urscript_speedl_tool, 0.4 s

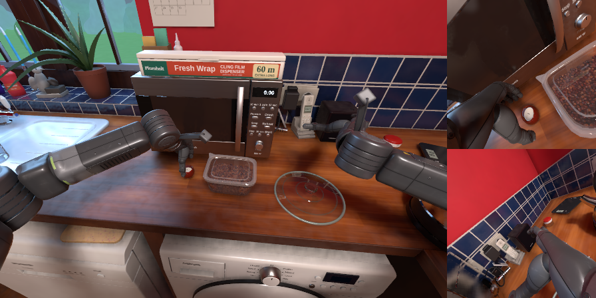R 302 268 488, -28 31 91, 96 0 29, 96, tips 15 -36 106, 21 130 107, 4 130 108, -13 131 104, -30 123 86. L -125 424 481, -1 100 0, -8 0 -100, 76, tips 15 -1 124, 21 -92 126, 4 -92 125, -12 -93 122, -28 -94 107. Base. Head 0 34. Camera 1391, 0 60 80, 100 0 0

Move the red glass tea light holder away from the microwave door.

speedl(in_tool([0.000, 0.000, 0.000, 0.00, 0.00, 0.00]), a=5) # right
rq_move(0) # right
set_thumb([0.000, 0.000, 0.000]) # right
set_index([0.000, 0.000, 0.000]) # right
set_middle([0.000, 0.000, 0.000]) # right
set_ring([0.000, 0.000, 0.000]) # right
set_little([0.000, 0.000, 0.000]) # right
speedl(in_tool([-0.002, 0.000, 0.078, 0.00, 0.00, 0.00]), a=5) # left
rq_move(53) # left
set_thumb([0.000, 0.000, 0.000]) # left
set_index([0.000, 0.000, 0.000]) # left
set_middle([0.000, 0.000, 0.000]) # left
set_ring([0.000, 0.000, 0.000]) # left
set_little([0.000, 0.000, 0.000]) # left
set_base([0.000, 0.000, 0.000])
set_head([0.00, 0.00])
